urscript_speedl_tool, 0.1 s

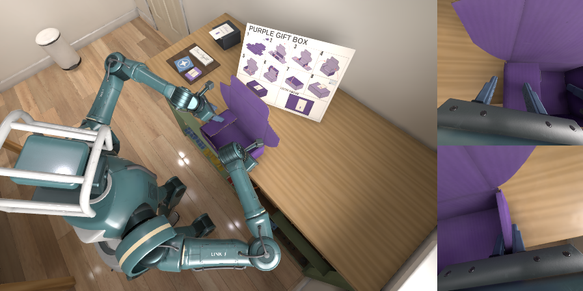R 41 831 350, 36 90 27, 61 0 -80, 9. L -87 753 528, 48 84 24, 44 1 -90, 54. Base. Camera 1698, -10 89 45, 99 11 0

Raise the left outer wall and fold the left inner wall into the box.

speedl(in_tool([0.000, 0.000, 0.000, 0.00, 0.00, 0.00]), a=5) # right
rq_move(255) # right
speedl(in_tool([-0.065, -0.006, 0.107, 0.28, -0.25, -0.48]), a=5) # left
rq_move(129) # left
set_base([0.000, 0.000, 0.00])
